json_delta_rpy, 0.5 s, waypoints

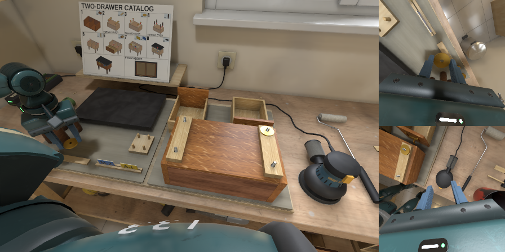R 533 -226 311, 18 24 -95, 79 -61 -1, 44. L 251 511 135, 0 1 -100, -87 50 0, 39. Base. Head 26 45. Camera 102 36 542, 63 31 -71, 44 -90 0

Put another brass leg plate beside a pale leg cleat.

{"right": {"position": {"x": -0.1, "y": 0.0, "z": 0.0}, "rotation": {"roll": 0.0, "pitch": -0.1, "yaw": 0.1}}, "left": {"position": {"x": 51.9, "y": -178.1, "z": 48.1}, "rotation": {"roll": -0.3, "pitch": 0.1, "yaw": 0.0}, "grip": 0.00}, "base": {"forward": -0.1, "left": 0.2, "turn_left": 0.0}}
